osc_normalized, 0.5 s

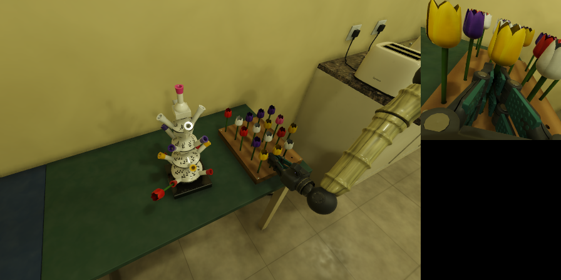R 576 -472 60, 86 -47 -19, -48 -88 0, 5. Base. Camera 506 109 706, 38 -58 -72, -82 -57 3

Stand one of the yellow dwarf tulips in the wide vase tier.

[0.002, 0.002, 0.131, 0.000, 0.000, 0.000, 1.00, 0.000, 0.000, 0.000]
